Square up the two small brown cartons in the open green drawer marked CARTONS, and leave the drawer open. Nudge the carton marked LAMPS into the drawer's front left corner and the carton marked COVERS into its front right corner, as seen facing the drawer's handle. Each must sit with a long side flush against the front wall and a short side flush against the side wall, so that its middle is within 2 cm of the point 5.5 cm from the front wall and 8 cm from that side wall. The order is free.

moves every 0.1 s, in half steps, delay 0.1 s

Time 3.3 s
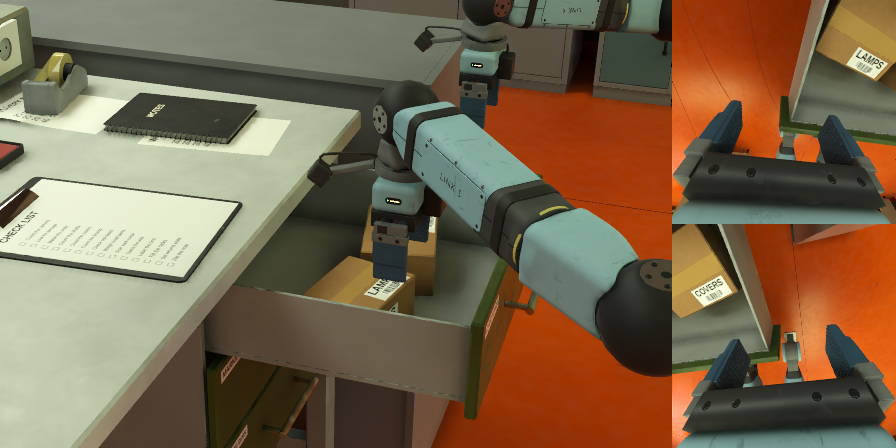C528 R563666663500600500532500595094e649638710 L525665543500600500532500595094e575631457

hold
R495504494 L497504508
R485508483500498500500 L494508519500502500500
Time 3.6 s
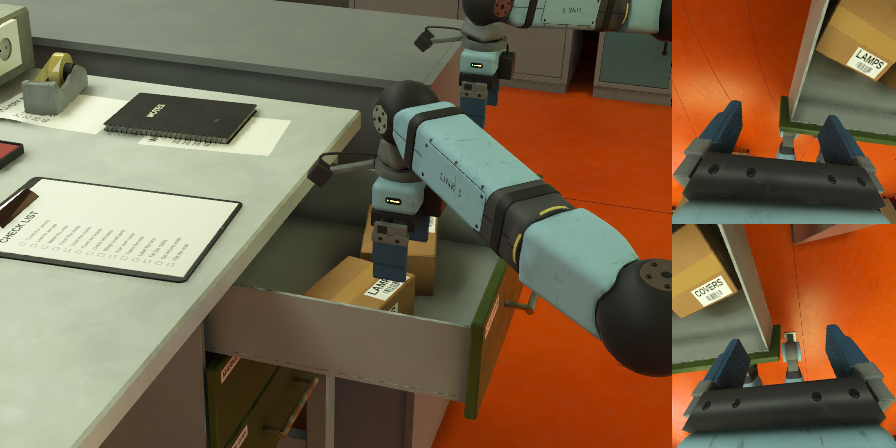C528 R563666663500600500532500595094e649638710 L525665543500600500532500595094e575631457

R472514472500494500500 L488516533500504500500
R461520464500494500500 L485522546500506500500
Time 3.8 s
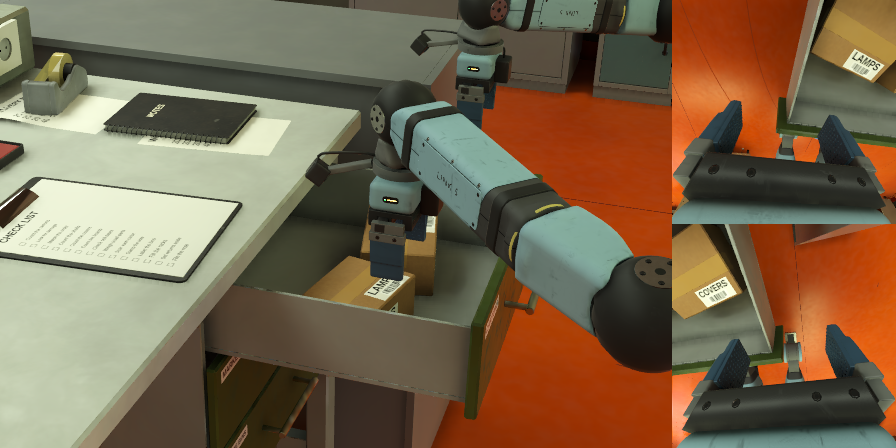C528 R561667660500600500530500595094e648638709 L524666546500600500532500595094e575632459

R454528454500492500500 L482530556500508500500
R445534445500490500500 L476536568500510500500
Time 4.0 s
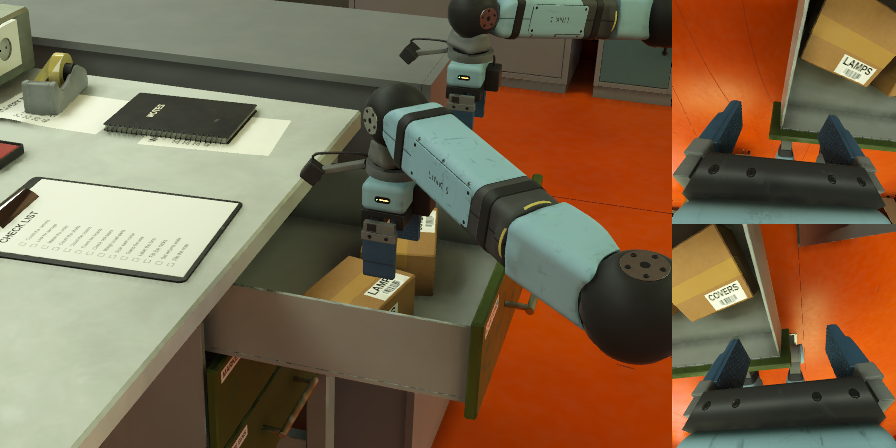C528 R556670656500600500528500596094e644639705 L523669551500600500535500594094e573633464

R440536439500490500500 L474540573500510500500
R439538437501490502500 L475540575501510502500
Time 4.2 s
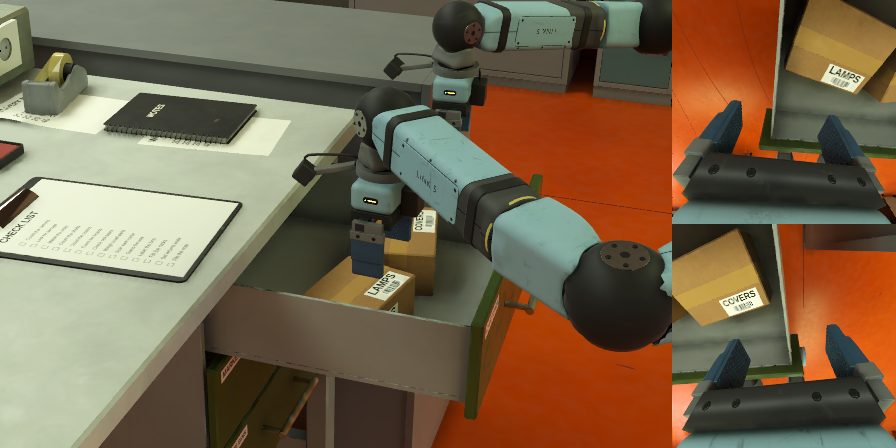C528 R550674649501600500524500597094e638639698 L520673559501600500539500592094e571635471

R442542438501490502500 L476544573501510502500
R443544441500490500500 L477548570500510500500e494512577
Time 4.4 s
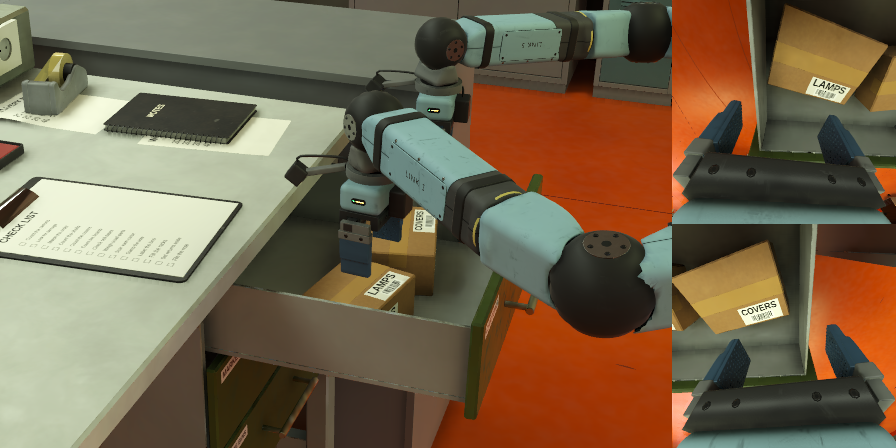C528 R543678642500600500520500598094e632640691 L517678567500600500542500591094e569637480

R445546445500490500500 L479548565500510500500e497510573
R450548449499492503500 L481546559501510502500
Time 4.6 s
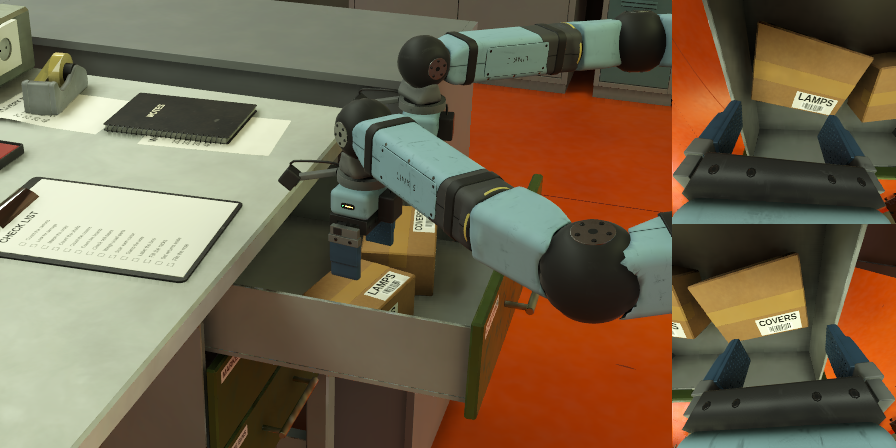C528 R537683636501600500517500599094e627641682 L514683575501600500546500589094e569638489

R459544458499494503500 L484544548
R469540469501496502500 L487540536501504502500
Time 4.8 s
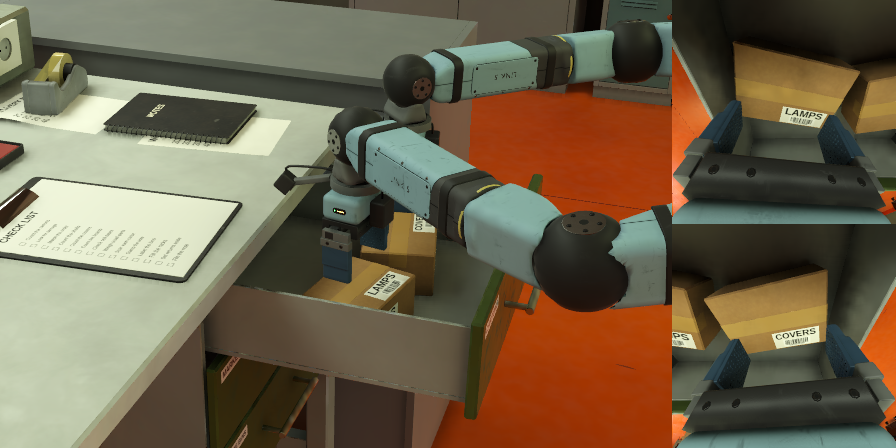C528 R530689629500600500513500599094e622643670 L512689582501600500549500587094e569641500

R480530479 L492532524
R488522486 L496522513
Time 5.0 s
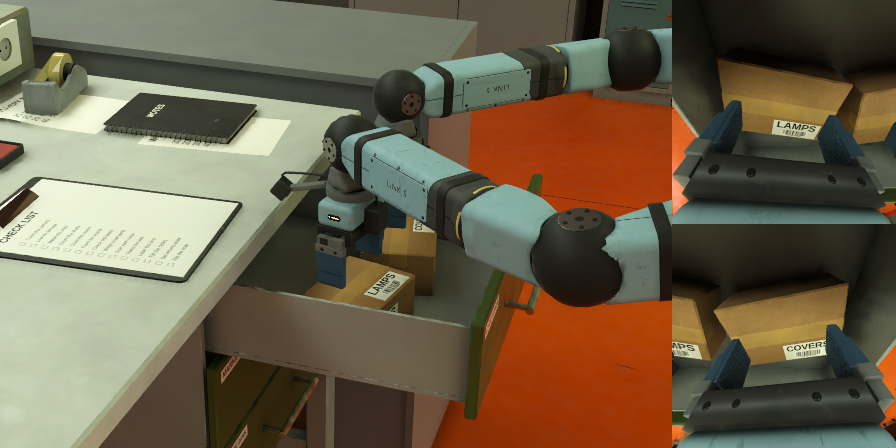C528 R528693627500600500513500599094e620644666 L511693585501600500550500587094e569643504

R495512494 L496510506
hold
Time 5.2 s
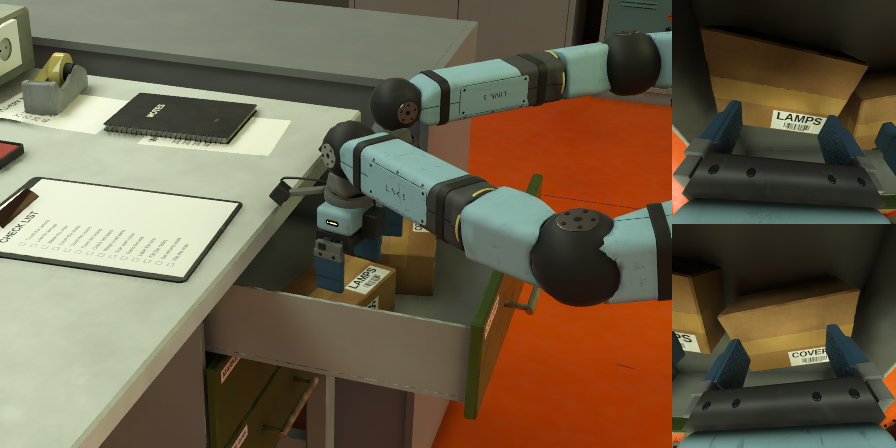C528 R527694626500600500513500599094e620645664 L511695586500600500550500587094e569643504

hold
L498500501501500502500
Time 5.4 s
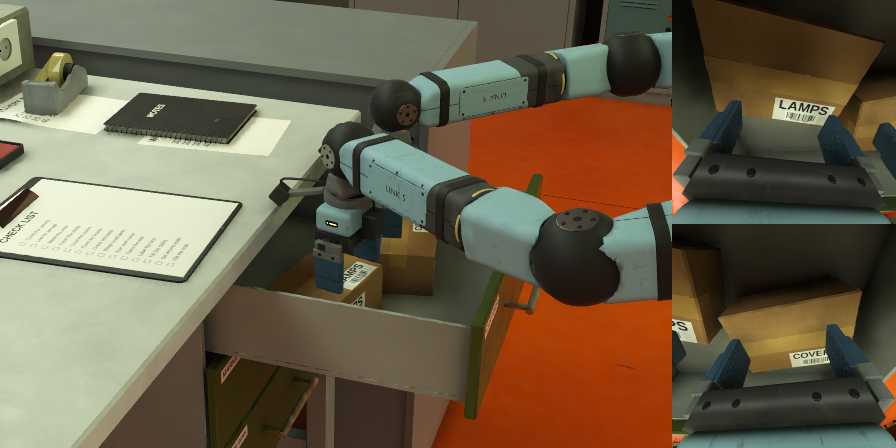C528 R527695626500600500513500599094e620645664 L511695586500600500550500587094e569643505

R498502501 L488498508505500509500
L475494517509500518500
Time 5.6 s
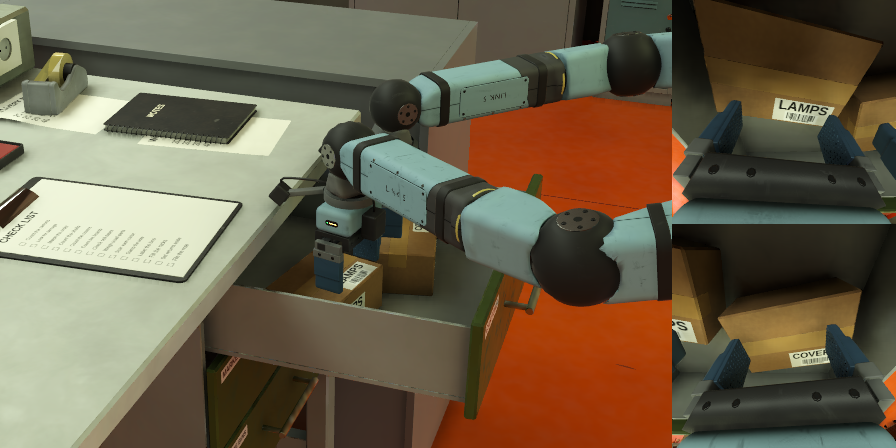C528 R527695626500600500513500599094e620645664 L510695587497600502550500587094e569643505

R500500500 L464494523514500524500
L461496524516502528500
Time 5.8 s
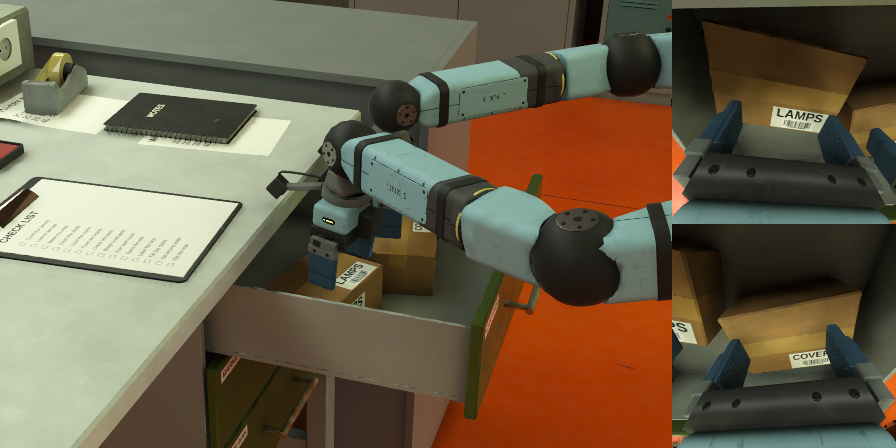C528 R527695626500600500513500599094e620645664 L506694589488599507550500587094e570643505

L468500521514502522500
L480502514510500515500e499500498
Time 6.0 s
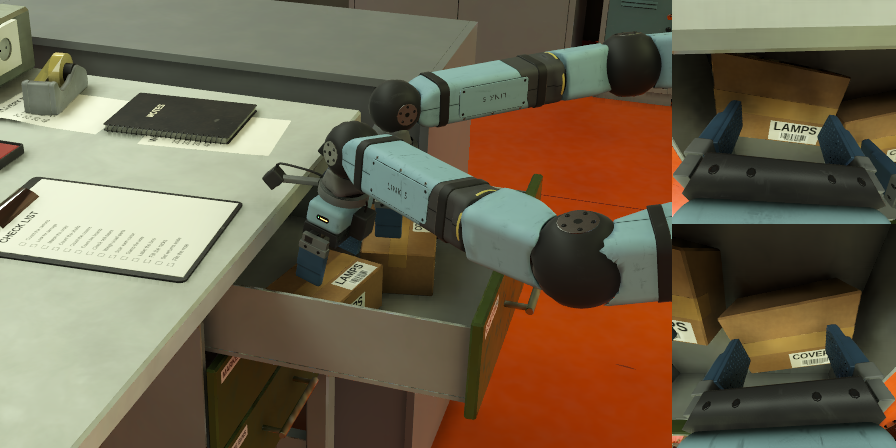C528 R527695626500600500513500599094e620645664 L502694591480597512550500586094e570644505

L490502507e499496498
hold
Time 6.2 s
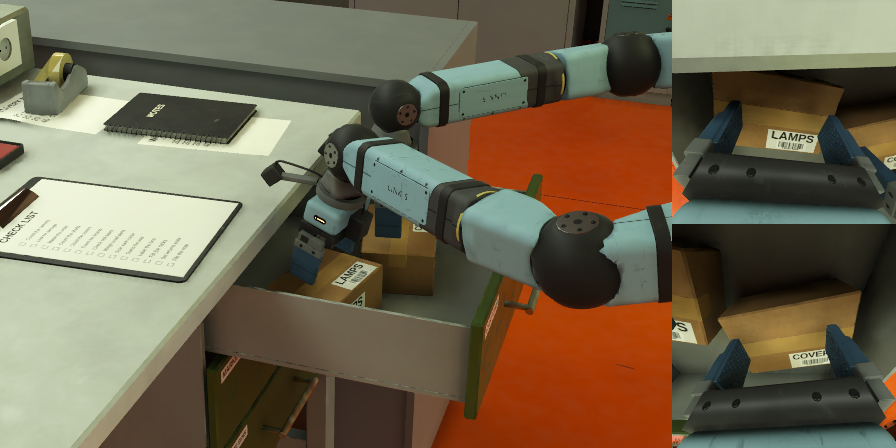C528 R527695626500600500513500599094e620645664 L501694592477596514550500586094e570643504

hold
hold
R500508500500498500500 L500508500
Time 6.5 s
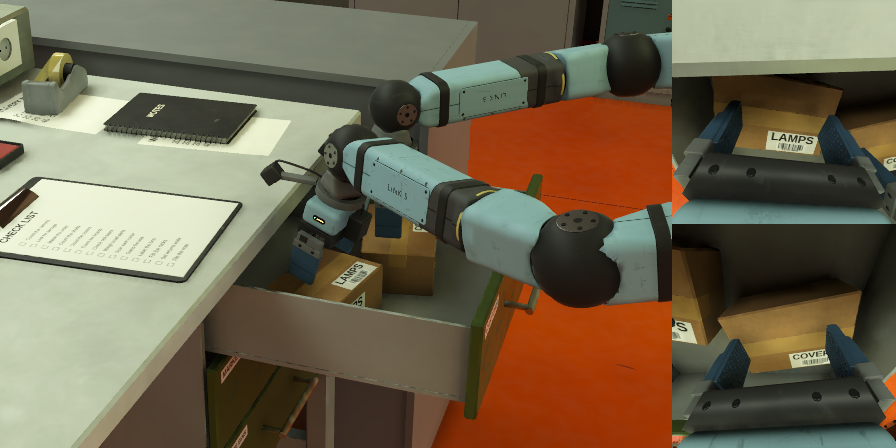C528 R527695626500600500513500599094e620645664 L501694592477596514550500586094e569643504

R500518500 L500516500
R500520500 L500518500
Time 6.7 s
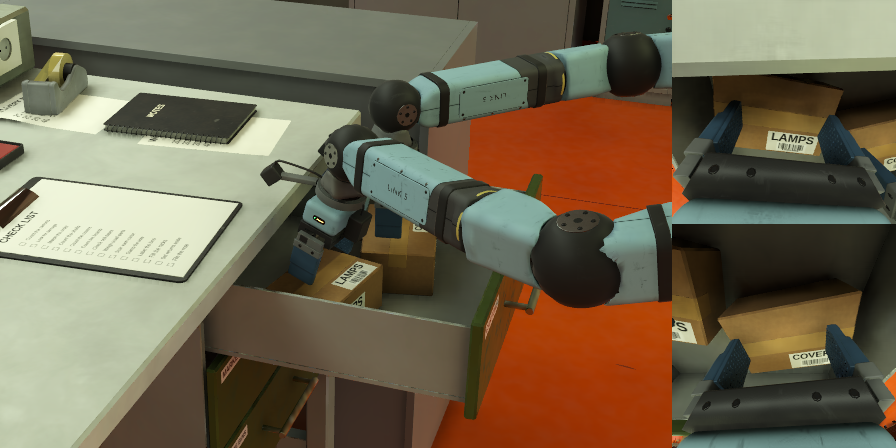C528 R527696626500600500512500599094e620646664 L501695592477596514550500586094e570644505

R500516500 L500514500
R500514500 L500512500
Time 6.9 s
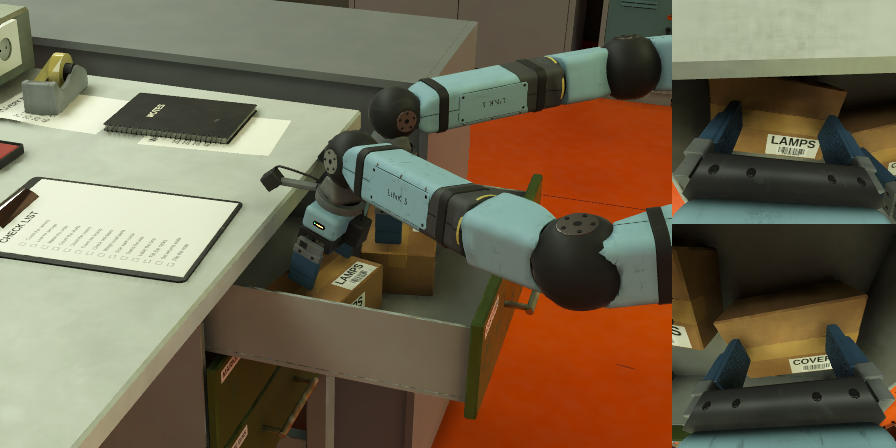C528 R527698626500600500512500599094e620646663 L501697592477596514550500586094e570645505

R500514500 L500514500
R500518500 L500520500
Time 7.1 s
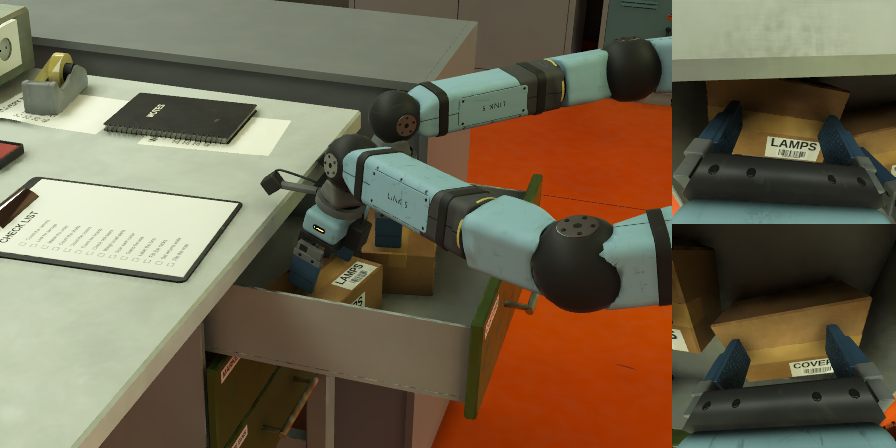C528 R527699626500600500512500599094e620647663 L501698592477596514550500586094e570645505

R500524500 L502526499
R504526500 L507526496499500498500
